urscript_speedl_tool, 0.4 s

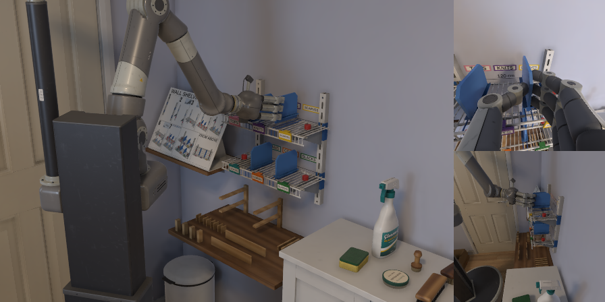R 176 546 1984, 82 20 53, 55 -2 -84, 0, tips 0 -13 176, 30 10 178, 0 11 178, -30 11 178. Base. Camera 1131, 0 34 94, 100 0 0

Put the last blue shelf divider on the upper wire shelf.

speedl(in_tool([-0.009, -0.001, 0.012, 0.00, 0.00, 0.00]), a=5)
rq_move(255)
set_thumb([0.000, 0.000, 0.000])
set_index([0.000, 0.000, 0.000])
set_middle([0.000, 0.000, 0.000])
set_ring([0.000, 0.000, 0.000])
set_base([0.000, 0.000, 0.000])
